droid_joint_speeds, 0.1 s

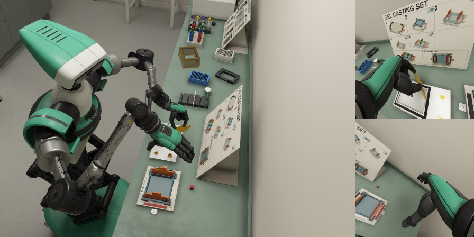R joints 104 57 -54 108 77 -103 45, 486 -232 1202, 0 0 -100, 100 0 0, 96, tips 15 -24 116, 21 118 117, 4 119 118, -13 119 114, -28 115 94. L joints 74 54 -70 130 40 -96 108, 475 142 950, 15 -22 -96, -82 -57 0, 21, tips 15 -21 124, 15 -71 125, 7 -43 69, -10 -41 61, -22 -40 55. Torso joints 238. Base. Camera 573 -909 2031, -7 71 -70, 98 16 6

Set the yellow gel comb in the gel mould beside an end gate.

[-0.03, 0.02, -0.01, 0.03, 0.00, 0.03, 0.01, 0.00, 0.000, 0.000, 0.000, 0.000, 0.000, 0.000, 0.000, 0.000, 0.000, 0.000, 0.000, 0.000, 0.000, 0.000, 0.000, 0.05, -0.56, -0.14, -0.12, -0.06, 0.06, -0.27, 0.94, 0.000, 0.000, 0.000, 0.000, 0.000, 0.000, 0.000, 0.000, 0.000, 0.000, 0.000, 0.000, 0.000, 0.000, 0.000, 0.010, 0.000, 0.000, 0.00]
